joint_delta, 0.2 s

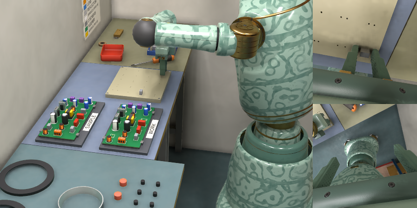R joints 145 36 -89 113 -94 123 -142, 402 -129 301, 0 0 -100, 0 -100 0, 110. L joints 110 22 -104 109 116 -91 125, 471 56 15, 0 0 -100, 21 -98 0, 26. Torso joints 178. Base. Camera -228 1787 953, 33 -80 -51, -92 -39 1

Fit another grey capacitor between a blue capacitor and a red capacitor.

L500500500499501499499474 B500500500
